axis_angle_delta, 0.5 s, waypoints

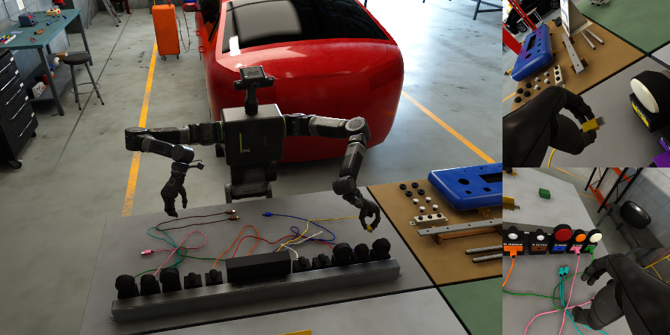R 442 -367 219, 10 9 -99, 76 -65 1, 44, tips 15 17 124, 23 76 125, 7 76 126, -10 41 66, -21 39 60. L 567 387 110, 16 1 -99, 0 -100 -1, 12, tips 15 -33 124, 24 -60 125, 6 -61 125, -10 -43 56, -22 -42 51. Base. Camera 1670 -239 1191, -83 11 -55, 16 99 -3

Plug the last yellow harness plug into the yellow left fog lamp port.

right position: -0.1 0.0 0.0; rotation: 0.40 0.09 -0.91 0.2; gripper: 4.5; thumb: 0.0 0.0 0.0; index: 0.0 0.1 0.0; middle: 0.0 -0.1 -0.1; ring: 0.0 0.0 0.0; little: 0.0 0.1 0.0
left position: 4.3 0.1 -5.3; rotation: 0.00 0.77 0.64 1.8; gripper: 0.0; thumb: 0.3 -2.5 -1.0; index: -0.2 1.3 -0.5; middle: 0.0 1.2 -0.5; ring: 0.0 0.0 0.0; little: 0.1 0.1 0.1
base: 0.0 0.0 0.0
